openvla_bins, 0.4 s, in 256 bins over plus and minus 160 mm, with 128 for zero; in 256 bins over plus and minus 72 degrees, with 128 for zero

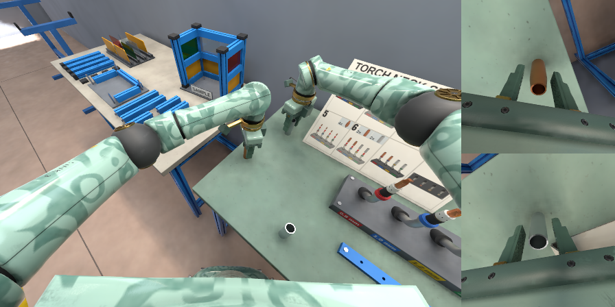R 236 -110 652, 0 59 81, 82 -46 34, 43. L 59 -15 583, -1 59 81, -15 -80 58, 43. Base. Camera 507, 0 -59 -81

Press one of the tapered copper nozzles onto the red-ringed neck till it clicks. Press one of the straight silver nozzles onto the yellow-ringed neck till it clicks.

128 132 135 128 128 128 100 128 133 135 128 128 128 100 128 128 128
